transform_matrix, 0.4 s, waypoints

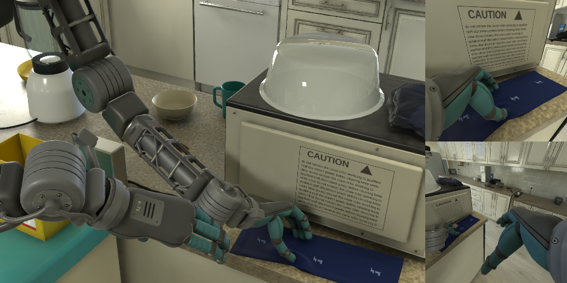R 559 -50 1182, -6 49 -87, 95 30 11, 96, tips 15 -12 123, 21 106 124, 4 106 125, -13 107 122. L 612 302 929, 54 10 -83, -8 -98 -17, 54, tips 18 -12 124, 21 -80 125, 4 -82 125, -12 -83 122. Camera 903 -564 1699, -43 75 -50, 87 50 0
right matrix: -0.314 0.948 -0.058 0.559 0.821 0.302 0.486 -0.050 0.478 0.105 -0.872 1.182; gripper: 0.096; thumb: 0.015 -0.012 0.123; index: 0.021 0.106 0.124; middle: 0.004 0.106 0.125; ring: -0.013 0.107 0.122
left matrix: 0.836 -0.079 0.543 0.612 -0.159 -0.982 0.102 0.302 0.526 -0.171 -0.833 0.929; gripper: 0.054; thumb: 0.018 -0.012 0.124; index: 0.021 -0.080 0.125; middle: 0.004 -0.082 0.125; ring: -0.012 -0.083 0.122

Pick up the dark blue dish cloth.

left matrix: 0.838 -0.081 0.540 0.612 -0.180 -0.974 0.134 0.303 0.516 -0.210 -0.831 0.926; gripper: 0.041; thumb: 0.015 -0.018 0.125; index: 0.021 -0.074 0.125; middle: 0.004 -0.074 0.125; ring: -0.012 -0.076 0.122
